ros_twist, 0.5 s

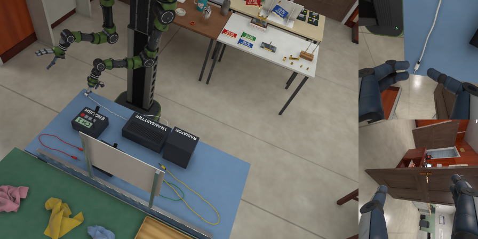R 529 -431 287, 88 -41 -26, 24 -11 97, 126, tips 0 -75 146, 12 74 147, -12 74 147. L 454 -116 103, -7 -17 -98, 100 0 -7, 31, tips 0 25 130, 12 -24 130, -12 -24 130. Base. Camera 1566 795 1631, -61 -12 -78, -39 91 16

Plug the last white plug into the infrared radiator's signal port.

right_twist: {linear: {x: 0.000, y: -0.001, z: 0.000}, angular: {x: 0.00, y: 0.00, z: 0.00}}
right_gripper: {position: 0.126}
right_thumb: {thumb_x: 0.000, thumb_y: 0.000, thumb_z: 0.000}
right_index: {index_x: 0.000, index_y: 0.000, index_z: 0.000}
right_middle: {middle_x: 0.000, middle_y: 0.000, middle_z: 0.000}
left_twist: {linear: {x: -0.011, y: -0.110, z: -0.089}, angular: {x: -0.02, y: -0.07, z: -0.31}}
left_gripper: {position: 0.032}
left_thumb: {thumb_x: 0.000, thumb_y: 0.000, thumb_z: 0.000}
left_index: {index_x: 0.000, index_y: 0.000, index_z: 0.000}
left_middle: {middle_x: 0.000, middle_y: 0.000, middle_z: 0.000}
cmd_vel: {linear: {x: 0.000, y: 0.000}, angular: {z: 0.000}}
